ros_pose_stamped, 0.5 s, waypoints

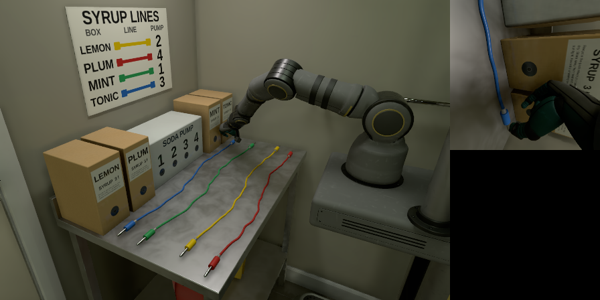R 608 -286 47, -3 -66 -75, 100 -3 -1, 19, tips 12 17 104, 13 61 105, 5 36 62. Base. Camera 105 769 539, 41 -81 -43, -89 -45 0
pose: {position: {x: 0.6084, y: -0.2858, z: 0.0474}, orientation: {x: 0.671, y: 0.652, z: -0.256, w: 0.244}}
gripper: {position: 0.0192}
thumb: {thumb_x: 0.0125, thumb_y: 0.0170, thumb_z: 0.1041}
index: {index_x: 0.0126, index_y: 0.0613, index_z: 0.1053}
middle: {middle_x: 0.0050, middle_y: 0.0364, middle_z: 0.0625}
base: {forward: 0.0000, left: 0.0000, turn_left: 0.000}

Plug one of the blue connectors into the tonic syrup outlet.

pose: {position: {x: 0.6121, y: -0.3017, z: 0.0109}, orientation: {x: 0.654, y: 0.639, z: -0.288, w: 0.285}}
gripper: {position: 0.0126}
thumb: {thumb_x: 0.0125, thumb_y: 0.0210, thumb_z: 0.1041}
index: {index_x: 0.0126, index_y: 0.0563, index_z: 0.1053}
middle: {middle_x: 0.0049, middle_y: 0.0365, middle_z: 0.0618}
base: {forward: 0.0001, left: 0.0002, turn_left: 0.000}
